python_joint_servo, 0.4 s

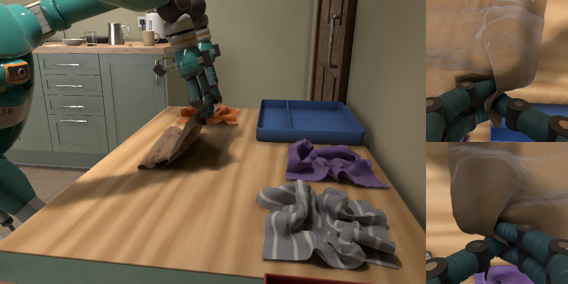R joints 134 43 -110 67 109 -64 -42, 681 -97 118, 25 1 -97, 0 100 1, 0, tips 0 -2 141, 12 6 144, -12 8 145. L joints 134 40 -110 66 109 -65 -41, 679 77 120, 25 0 -97, 0 100 0, 0, tips 0 3 141, 12 -8 144, -12 -7 144. Torso joints 369. Base. Camera 824 -862 318, -15 93 -32, 99 16 -1
right.servo_j([2.336, 0.750, -1.914, 1.176, 1.898, -1.115, -0.732])
right.gripper.move(0.000)
right.move_thumb(0.000, -0.002, 0.141)
right.move_index(0.012, 0.006, 0.144)
right.move_middle(-0.012, 0.008, 0.145)
left.servo_j([2.346, 0.697, -1.915, 1.145, 1.909, -1.129, -0.712])
left.gripper.move(0.000)
left.move_thumb(0.000, 0.003, 0.141)
left.move_index(0.012, -0.008, 0.144)
left.move_middle(-0.012, -0.007, 0.144)
torso.move(0.369)
base.move(0.000, 0.000, 0.000)

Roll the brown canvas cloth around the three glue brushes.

right.servo_j([2.435, 0.860, -1.967, 1.485, 1.741, -1.021, -0.490])
right.move_thumb(0.000, 0.018, 0.127)
right.move_index(0.012, -0.013, 0.134)
right.move_middle(-0.012, -0.014, 0.134)
left.servo_j([2.445, 0.804, -1.965, 1.451, 1.763, -1.030, -0.475])
left.move_thumb(0.000, -0.016, 0.128)
left.move_index(0.012, 0.012, 0.134)
left.move_middle(-0.012, 0.011, 0.134)
